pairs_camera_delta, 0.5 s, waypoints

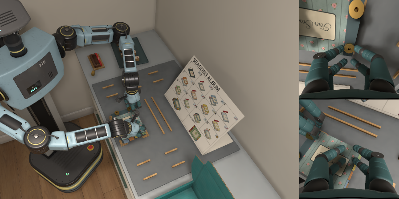R -56 139 1227, 36 8 93, 79 51 -35, 17, tips 19 -16 131, 19 17 131, -19 16 131, -19 -16 131. L -93 39 1316, -4 61 79, -55 -67 50, 20, tips 19 18 131, 19 -18 131, -19 -12 129, -19 11 129. Base. Camera 1132, 4 -61 -79

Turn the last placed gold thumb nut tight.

R: position x=+0 y=+4 z=+5 rotation rx=-0.2 ry=+0.0 rz=-0.1 grip=+1 thumb thumb_x=+0 thumb_y=+0 thumb_z=+0 index index_x=+0 index_y=+0 index_z=+0 middle middle_x=+0 middle_y=+0 middle_z=+0 ring ring_x=+0 ring_y=-6 ring_z=+1 | L: position x=+1 y=+0 z=+0 rotation rx=+0.0 ry=-0.2 rz=+0.0 grip=+6 thumb thumb_x=+0 thumb_y=+4 thumb_z=+0 index index_x=+0 index_y=-4 index_z=+0 middle middle_x=+0 middle_y=-2 middle_z=-1 ring ring_x=+0 ring_y=+3 ring_z=-1 | base forward=+0 left=+0 turn_left=+0.0
